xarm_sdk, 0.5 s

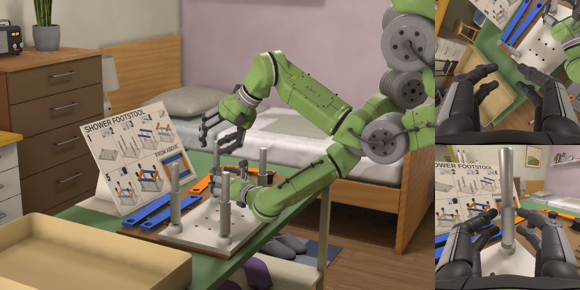R 589 -219 116, 72 -70 1, -70 -72 0, 31, tips 19 -24 146, 18 24 146, -18 24 146, -18 -23 147. L 535 58 308, 59 -18 -79, -77 -43 -47, 32, tips 19 24 146, 18 -24 146, -18 -24 147, -18 24 146. Base. Camera 141 1481 741, 25 -93 -29, -97 -26 1
right.set_servo_cartesian([588.8, -218.9, 116.4, -6.5, -89.2, 142.5])
right.set_gripper_position(211)
right.move_thumb(18.6, -23.6, 146.0)
right.move_index(18.4, 23.8, 146.1)
right.move_middle(-18.4, 23.9, 146.4)
right.move_ring(-18.4, -23.1, 146.5)
left.set_servo_cartesian([534.7, 57.7, 307.9, -149.0, -23.1, -74.1])
left.set_gripper_position(217)
left.move_thumb(18.6, 24.2, 146.4)
left.move_index(18.4, -24.0, 146.4)
left.move_middle(-18.4, -24.1, 146.8)
left.move_ring(-18.4, 24.1, 146.5)
base.move(0.0, 0.0, 0.0)

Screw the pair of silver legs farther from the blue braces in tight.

right.set_servo_cartesian([581.8, -188.7, 211.9, -0.1, -75.4, 133.5])
right.set_gripper_position(221)
right.move_thumb(18.6, -24.2, 146.1)
right.move_index(18.4, 25.0, 146.3)
right.move_middle(-18.4, 24.9, 146.4)
right.move_ring(-18.4, -24.8, 146.3)
left.set_servo_cartesian([534.0, 49.0, 288.6, -163.7, -20.3, -56.6])
left.set_gripper_position(218)
left.move_thumb(18.6, 24.2, 146.5)
left.move_index(18.4, -24.0, 147.1)
left.move_middle(-18.4, -24.0, 146.9)
left.move_ring(-18.4, 24.0, 145.9)
base.move(0.0, 0.1, 0.0)
